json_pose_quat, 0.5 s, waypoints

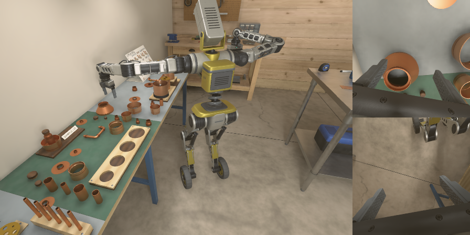R 262 -308 278, 0 0 -100, 0 100 0, 110. L 274 682 119, 3 -3 -100, -75 -66 0, 93. Base. Camera -1003 526 720, 79 -22 -57, -28 -96 -2
{"right": {"position": [0.262, -0.308, 0.278], "rotation": [0.000, 0.001, 1.000, 0.000], "gripper": 0.110}, "left": {"position": [0.274, 0.682, 0.119], "rotation": [0.009, 0.910, -0.413, 0.021], "gripper": 0.093}, "base": [0.000, 0.000, 0.000]}

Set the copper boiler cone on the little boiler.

{"left": {"position": [0.248, 0.744, 0.091], "rotation": [-0.001, 0.916, -0.402, 0.001]}}
